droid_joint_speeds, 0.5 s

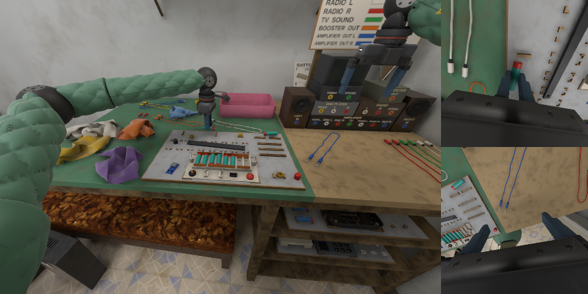R joints 100 52 -70 102 -78 115 -126, 728 -306 1087, 0 0 -100, 0 -100 0, 110. L joints 98 45 -92 99 96 -92 -38, 809 216 873, 0 0 -100, -100 4 0, 17. Torso joints 455. Base. Camera 149 18 1231, 80 17 -57, 21 -98 0

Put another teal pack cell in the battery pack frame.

[0.00, 0.00, 0.00, 0.00, 0.00, 0.00, 0.00, 0.00, 0.11, -0.10, 0.03, 0.35, 0.04, -0.15, -0.66, 1.00, 0.001, 0.000, 0.000, 0.000]
